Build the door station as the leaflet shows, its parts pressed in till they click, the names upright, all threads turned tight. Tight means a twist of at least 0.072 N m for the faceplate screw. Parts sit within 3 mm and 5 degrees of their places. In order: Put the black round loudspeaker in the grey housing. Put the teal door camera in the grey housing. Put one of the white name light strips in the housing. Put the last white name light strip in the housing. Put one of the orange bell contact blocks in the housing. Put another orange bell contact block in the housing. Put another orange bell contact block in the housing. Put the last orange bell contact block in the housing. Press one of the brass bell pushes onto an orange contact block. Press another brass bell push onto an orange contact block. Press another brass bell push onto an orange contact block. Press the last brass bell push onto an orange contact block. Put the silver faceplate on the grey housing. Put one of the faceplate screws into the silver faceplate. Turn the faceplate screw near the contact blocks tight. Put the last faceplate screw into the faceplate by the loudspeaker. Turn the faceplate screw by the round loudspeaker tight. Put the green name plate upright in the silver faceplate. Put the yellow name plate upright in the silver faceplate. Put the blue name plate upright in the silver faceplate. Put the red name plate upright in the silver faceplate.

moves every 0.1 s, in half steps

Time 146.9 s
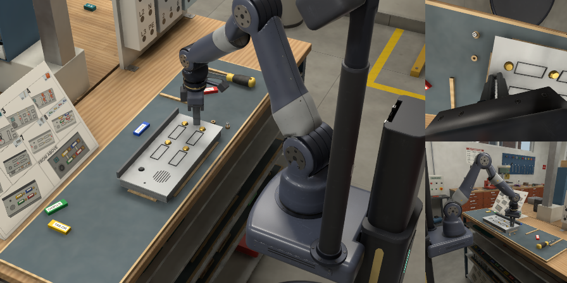C540 R484814645500600500489500401008e524695601

R502498500500602500500
R502498498502564500500
hold
hold
hold
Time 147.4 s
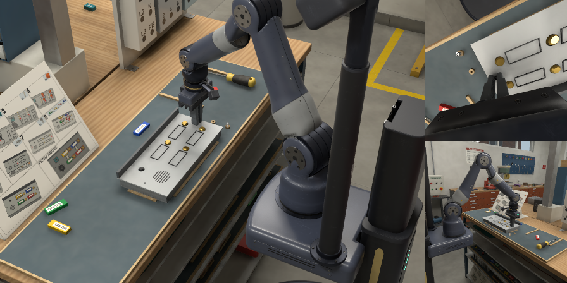C540 R484814645500600500444500417008e524695601

R502498500498500500510
R502498500498500500507
hold
R500498498
R500498498500476500500
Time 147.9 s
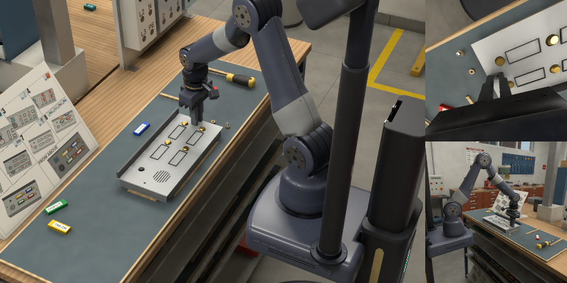C540 R484814645500600500444500417015e524695601

R502500498500432500500
R502500500500400500500
R502500500500392500500
R500498500500390502500
R500498498500390502500
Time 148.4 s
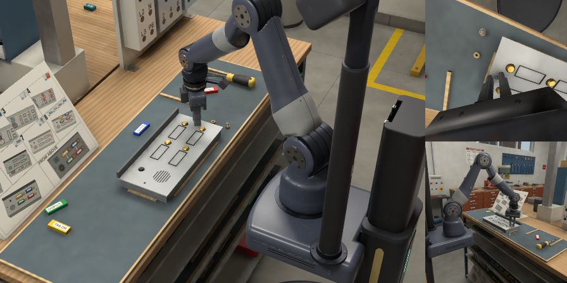C540 R484814645500600500526500403015e524695601

R502500500500392500500
R502500500500390500500
R502498500500390500500
R502498498500390500500
R500500498500390500500
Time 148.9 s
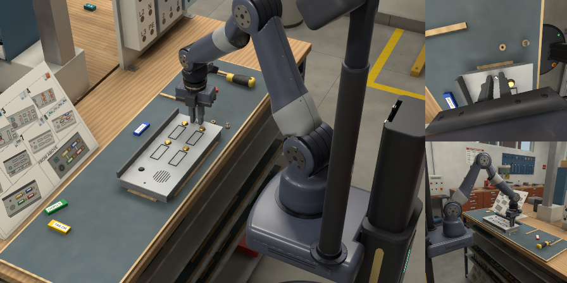C540 R484814645500600500596500473015e524695601

R500500500500390502500
R502498500498390502500
R502498500500392500500
R500500500500392500500
R500500498500390500500
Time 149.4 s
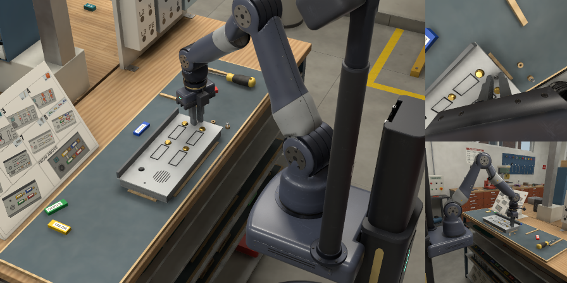C540 R484814645500600500572500569015e524695601

R502498500500390500500
R502498500500392500500
R502500500500390500500
R502500498500390500500
R502498498500392500500
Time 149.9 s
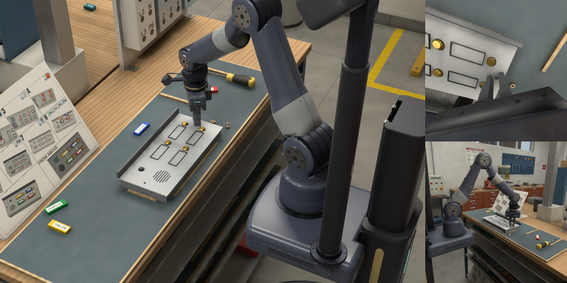C540 R484814645500600500477500597015e524695601

R500498500500392502500
R500500500500390502500
R502500500500390500500
R502498500500392500500
R500498500500392500500
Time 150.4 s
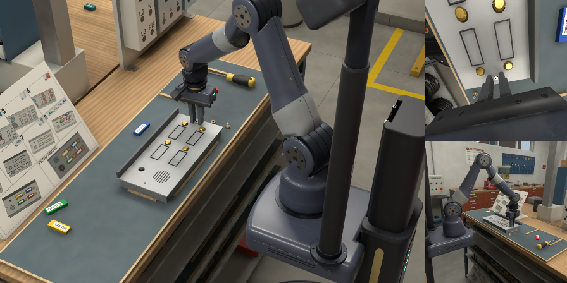C540 R484814645500600500405500530015e524695601

R502500500500390500500
R502500498500390500500
R502498498500414502500
R500498500500458502500
hold
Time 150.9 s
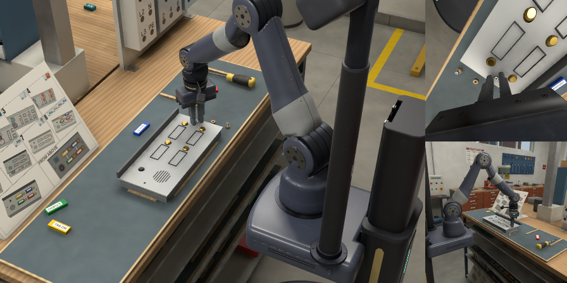C540 R484814645500600500412500452015e524695601

hold
hold
R502500498500500500485
hold
hold
R500498500
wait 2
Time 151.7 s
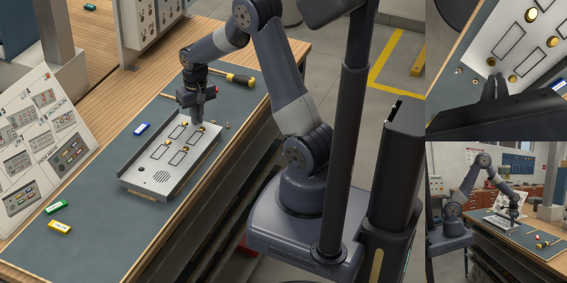C540 R484814645500600500412500452008e524695601

R500498500500526500500
R500498500500570500500
R500498500500600500500
R500498500500608500500
R502498500500610500500
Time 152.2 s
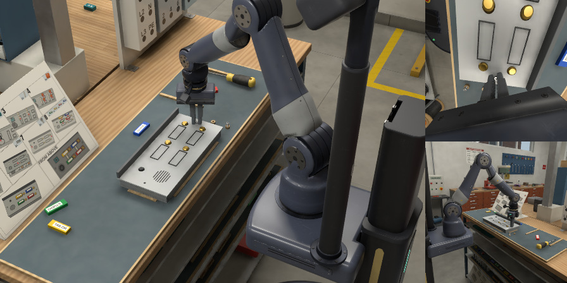C540 R484814645500600500401500515008e524695601

R502498500500610498500
R502498500500608498500
R502498500500610500500
R502498500500608500500
R502498500500608500500
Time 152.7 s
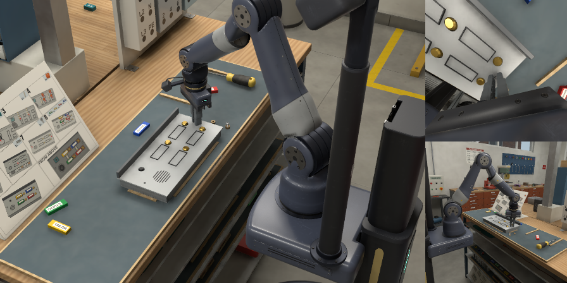C540 R484814645500600500463500593008e524695601

R502498500500610498500
R502498500500610498500
R502498498500610500500
R502498498500608500500
R502498498500608500500
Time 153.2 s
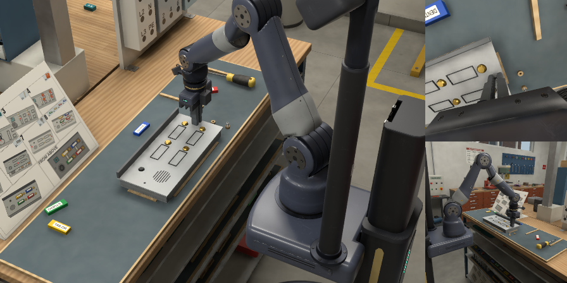C540 R484814645500600500561500579008e524695601

R502498498500608500500
R502498498500610500500
R502498498500610500500
R502498498500610500500
R502498498500608500500
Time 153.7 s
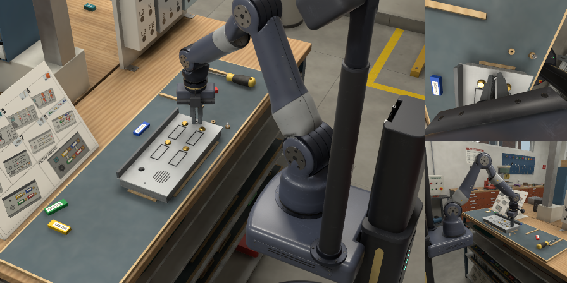C540 R484814645500600500599500488008e524695601

R500498498500610500500
R500496498500610500500
R500496498500608500500
R500496498500608500500
R500496498500610500500
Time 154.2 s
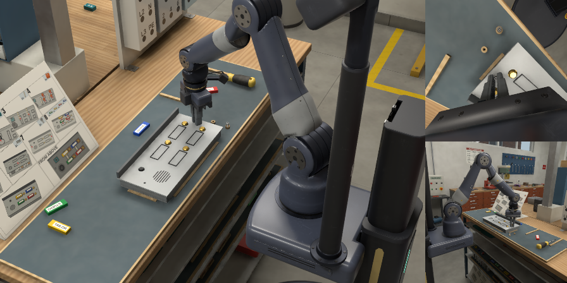C540 R484814645500600500540500408008e524695601

R500496498500610500500
R500496498500610500500
R500496500500608500500
R500496500500584500500
R500496500500540500500
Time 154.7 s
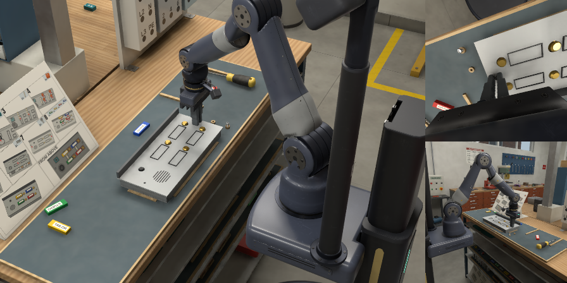C540 R484815645500600500447500415008e524695601

hold
hold
R500496500500500500510
R500496500500500500507
hold
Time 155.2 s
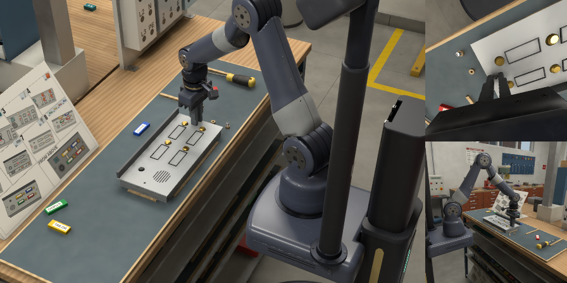C540 R484814645500600500443500418015e524695601

hold
R502500498500492500500
R502500498500456502500
R502500498500418502500
R502500500500400500500
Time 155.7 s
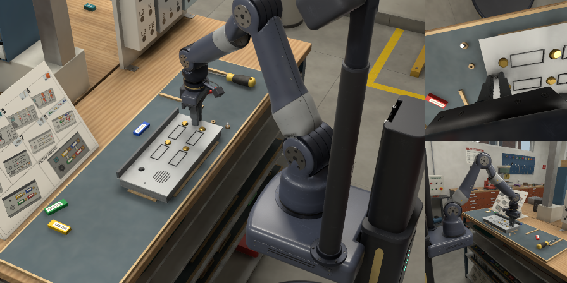C540 R484814645500600500473500404015e524695601

R502500500500396500500
R500500500500394500500
R502498500500396500500
R502498500500396500500
R502498498500396502500
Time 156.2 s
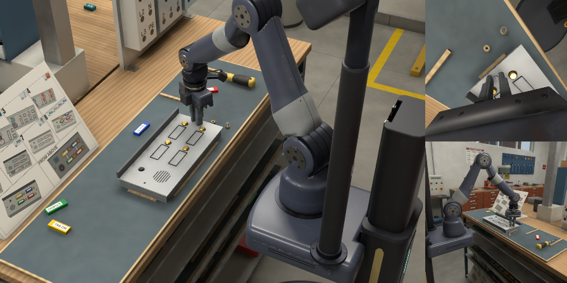C540 R484814645500600500565500424015e524695601

R500500498500396502500
R500500500500396500500
R500500500500396500500
R502498500500396500500
R502498500500396500500
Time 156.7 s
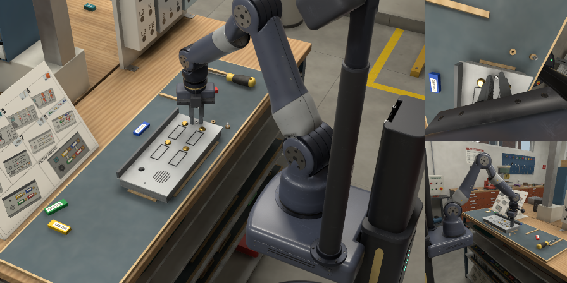C540 R484814645500600500599500513015e524695601

R502498500500396500500
R502500500500396500500
R502500498500404500500
R500500498500440500500
R500498500
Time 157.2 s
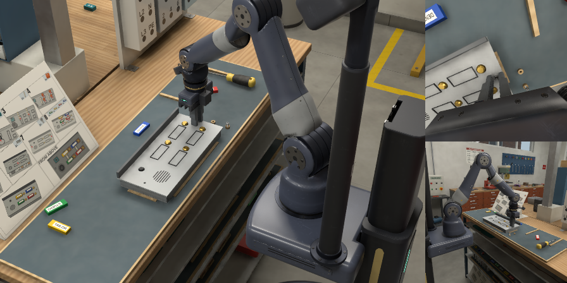C540 R484814645500600500556500583015e524695601

hold
R502498500500500500500
hold
hold
R502500498500500500485
hold
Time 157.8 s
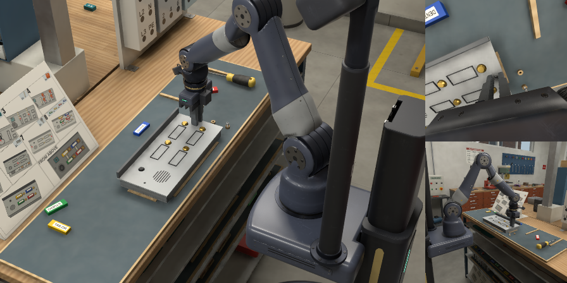C540 R484814645500600500555500584009e524695601

hold
R500498500
R500498500500508500500
R500498500500544500500
R500498500500582500500
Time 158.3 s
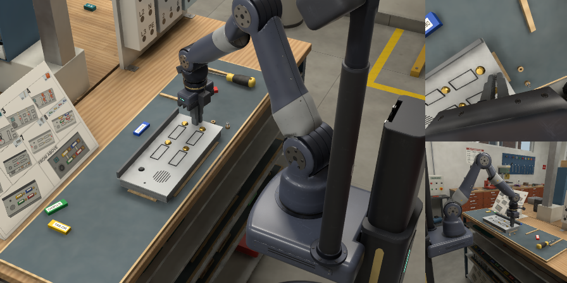C540 R484814645500600500573500569007e524695601

R500498500500600500500
R500498500500604500500
R500498500500604500500
R500498500502604500500
R502498500502604500500
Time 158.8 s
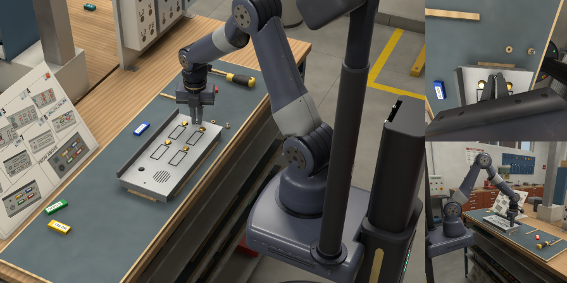C540 R484814645500600500598500478007e524695601

R502498500500604500500
R502498500500604500500
R502498500500604500500
R502498500500604500500
R502498500500604500500
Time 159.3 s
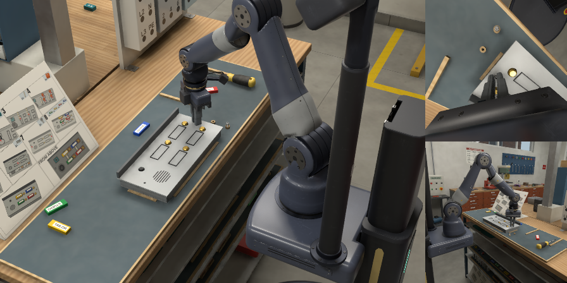C540 R484814645500600499536500407007e524695601

R502498500500606498500
R502498500500604498500
R502500498502604500500
R502500498502596500500
R502500498500560500500
